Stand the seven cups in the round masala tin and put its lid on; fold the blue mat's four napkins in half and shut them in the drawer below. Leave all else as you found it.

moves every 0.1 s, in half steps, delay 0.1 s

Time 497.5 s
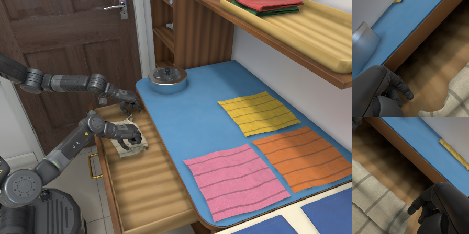C538 R447695459517598509585481548026t515518624i516574625m506544574r490540566l479539560e385652371 L440696516516598510403518483017t515476624i515431625m506457574r490460566l479461559e332654522

R506494507498500506500t500503500i499496500 L494486498m500500501
R506494507496500505500t500505500i500496500 L494488498497500503500m500500501
R504492506496500505500t502520495i503482495m500500497r500500497l500500498 L493492495496500505500
R504494506498500506500t500500501i500499500m499500500r501500500l500500501 L495492496496500505500
R506494507498500506500t499496501i499506501l500500501 L493492495496500505500
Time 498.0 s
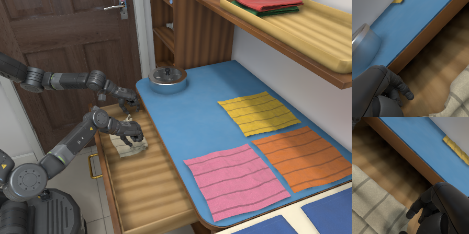C538 R449694461511599506586487549004t516533622i517560623m507544572r490540565l479539559e388650374 L439693515513599506402514484018t515476624i515431626m506457575r490460566l479461559e332653524

R506494507498500506500l500500501 L493492495496500505500
R506494507498500506500 L493494497495500507500t500499500
R506494507498500504500t500499500 L493492495495500507500
R506492507497500503500 L493492495498500506500
R504494506496500505500 L493494495496502505500
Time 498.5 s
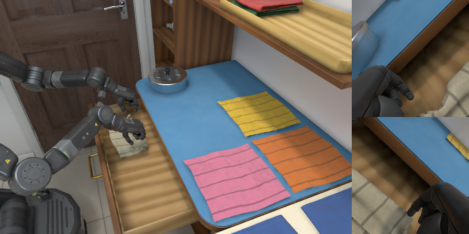C538 R451693463507600504587492549018t515524624i515570625m506544574r491540566l478539560e391648378 L437692514508600503402508483017t515476624i515431626m506457575r490460566l479461559e333652524

R502494505 L495494496
R503496503499500502500 L496494498498500504500
hold
hold
hold
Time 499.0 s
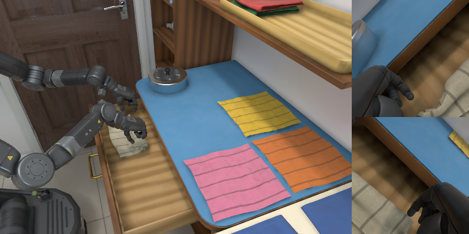C538 R451693464505600502587495549019t515523624i515570625m506544574r491540566l478539560e392647380 L437691513505600501401505484017t515475624i515431626m506457575r490460566l479461559e333652525

R497500501499500502500 L497500497500502500500t500498500i500502500
R499504502 L496502494500506500500t501491498i501509498m500500499
R499506502499500502500 L495506491500510500500t500498500i500502500m500500499
R498508504499500502500 L496510489499514502500t500495499i500505499
R498508504499500502500e504496506 L496510489499514502500t501486496i502514496m500500498r500500498l500500498
R499510502e505496504 L495510491499514502500t500499500i500502500m500500501r499500500l500500501
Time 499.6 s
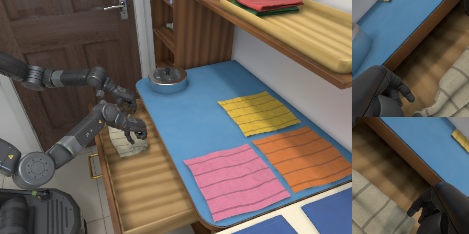C538 R451695465503600502587497549019t515523624i515570625m506544574r491540566l478539560e392647382 L436694511504600500400504492008t516470624i516436625m506457574r490460566l479461559e333651525

R500510500 L495510491499512502500t500492498i501508498m500500499r500500499l500500499
R498510499 L497510492499510502500t499509503i498491503m500500502r500500501l500500501
R498508499 L498510495500506500500m500500501r500500501
R498508499 L499512497
R498510499 L498514499
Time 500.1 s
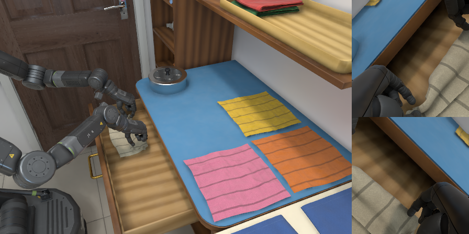C538 R451698465502600501587497549019t515523624i515570625m506544574r491540566l478539560e392647382 L435697509503600499400503501008t515470624i515437625m506457574r490460566l479461559e333651525

R498510499 L498512499i500499500
R498508499 L498512499
R498508499 L498512499
R498508499 L498508499
R498506499 L499504497
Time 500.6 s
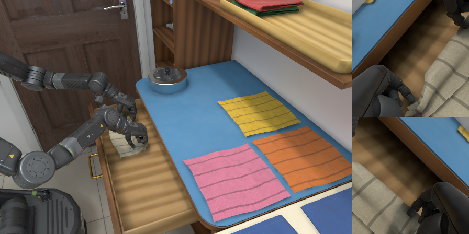C538 R451701465502600501587497549019t515523624i515570625m506544574r491540566l478539560e391648383 L435701509503600500400503501011t515472625i515436626m506457574r490460566l479461559e332652525

L499502497
hold
hold
Rt500503500i500498500 Lt500496500i500503500
Rt500505500i500496500 Lt500494500i500506500
Rt500505500i500496500 Lt500494500
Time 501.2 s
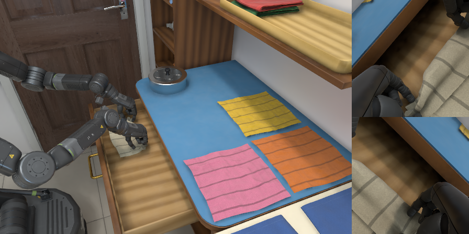C538 R451702465502600501587497549016t515526624i515569625m506544574r491540566l478539560e391648383 L435702509503600500400503501007t515469625i515438626m506457574r490460566l479461559e332652524

Rt500505500i500496500 Lt500494500i501506500
Rt500504500i500496500 Lt500494500i501506500
Rt500504500i500496500 Lt500494500i501506500
Rt500504500i500495500 Lt500494499i501507499
Rt500504500i500495500 Lt500493499i501508498
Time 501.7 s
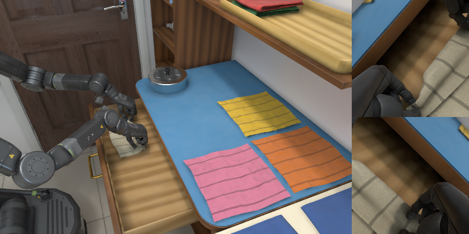C538 R451702465502600501587497549006t515532624i516563625m506543574r491540566l478539560e391648383 L435701509503600499400503501000t515461625i516445626m506457574r490460566l479461559e333652524

Rt500504500i500495500 Lt500493499i501507498
Rt500504500i501495500 Li500503499
Rt500505500i501495500 Lt500495498i501506498m500500499
Rt500505500i501495500 Lt501490496i502512496m500500497r500500498l500500498
Rt500505500i500495500 Lt501489496i502513496r500500497l501500497
